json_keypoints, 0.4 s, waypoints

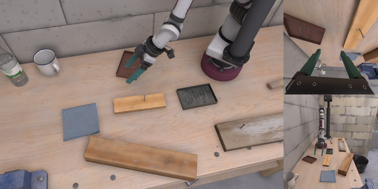R 273 306 972, 46 33 -83, -60 80 -1, 69. Camera -50 730 1629, 29 -46 -84, -84 -54 1
{"arm": {"points": [217.7, 266.4, 1071.1, 299.5, 270.7, 972.7, 245.7, 341.7, 971.4]}}

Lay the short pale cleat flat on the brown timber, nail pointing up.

{"arm": {"points": [144.4, 315.9, 1070.4, 227.8, 322.4, 971.2, 163.5, 397.6, 971.5]}}
